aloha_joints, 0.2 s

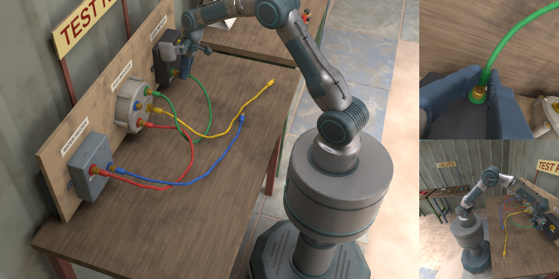R joints 20 39 86 13 49 -30, 654 -189 90, 18 11 -98, -3 99 11, 15. Torso joints 130. Base. Camera 58 1132 1259, 24 -64 -73, -94 -34 0
[0.357, 0.674, 1.498, 0.223, 0.847, -0.518, 0.17, 0.130, 0.000, 0.000, 0.000]

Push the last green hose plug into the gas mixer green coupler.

[0.350, 0.695, 1.458, 0.219, 0.859, -0.504, 0.00, 0.130, 0.000, 0.000, 0.000]
